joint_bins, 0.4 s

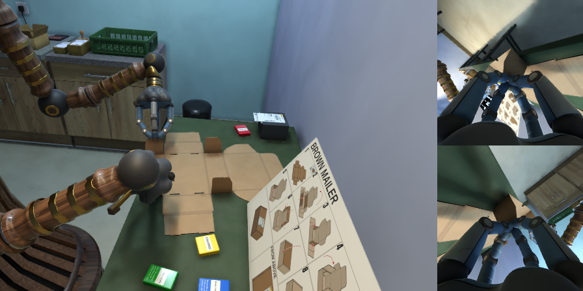R joints 67 17 -67 110 64 -103 -67, 561 -125 882, 1 71 -70, 0 70 71, 1, tips 0 -5 173, 16 3 178, 0 16 179, -16 3 178. L joints 45 10 -38 110 57 -112 -72, 560 131 882, 0 -71 -70, 0 70 -71, 3, tips 0 8 174, 16 -4 178, 0 -15 179, -16 -4 179. Torso joints 384. Base. Camera 631 -798 1453, 15 82 -55, 99 -13 6

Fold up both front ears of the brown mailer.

116 119 122 126 113 141 132 22 128 121 131 128 126 128 128 128 128 128 126 128 115 121 121 126 117 146 132 18 128 131 130 128 128 128 128 128 128 128 128 129 128 128 128 128
